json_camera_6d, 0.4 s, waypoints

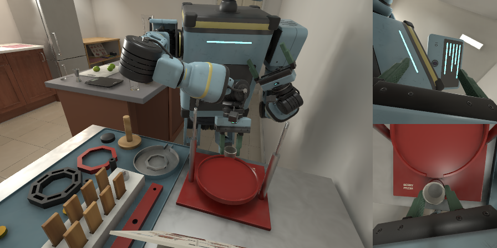R 150 96 630, -4 98 17, -100 -4 0, 43. L 278 -243 642, -57 -77 -29, 65 -20 -73, 110. Base. Camera 1337, 3 -86 -50
{"right": {"position": [0.150, 0.096, 0.630], "rotation": [-0.005, 0.170, -0.985, -0.999, -0.043, -0.003], "gripper": 0.043}, "left": {"position": [0.278, -0.243, 0.642], "rotation": [-0.509, 0.602, -0.615, 0.649, -0.202, -0.734], "gripper": 0.110}, "base": [0.000, 0.000, 0.000]}

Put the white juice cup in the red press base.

{"right": {"position": [0.148, 0.118, 0.636], "rotation": [-0.005, 0.170, -0.985, -0.999, -0.044, -0.003], "gripper": 0.038}, "left": {"position": [0.277, -0.242, 0.642], "rotation": [-0.509, 0.602, -0.615, 0.649, -0.202, -0.734], "gripper": 0.110}, "base": [0.000, 0.000, 0.000]}
